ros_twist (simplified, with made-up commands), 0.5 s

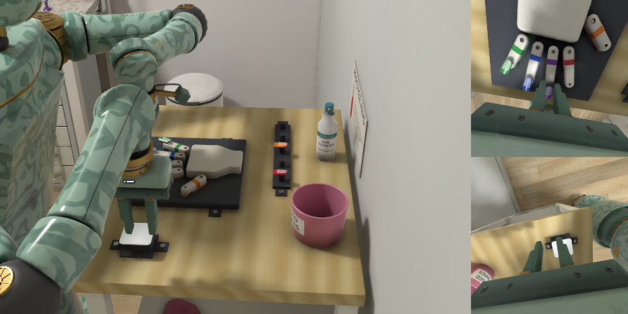R 424 -198 102, 1 1 -100, -100 0 -1, 27. L 373 74 48, 1 0 -100, -3 -100 0, 15. Base. Camera 638 -901 725, -7 82 -57, 100 7 -2

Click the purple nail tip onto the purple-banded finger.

right_twist: {linear: {x: 0.000, y: 0.000, z: 0.000}, angular: {x: 0.00, y: 0.00, z: 0.00}}
right_gripper: {position: 0.027}
left_twist: {linear: {x: 0.000, y: 0.001, z: -0.008}, angular: {x: 0.00, y: 0.00, z: 0.21}}
left_gripper: {position: 0.010}
cmd_vel: {linear: {x: 0.000, y: 0.000}, angular: {z: 0.000}}
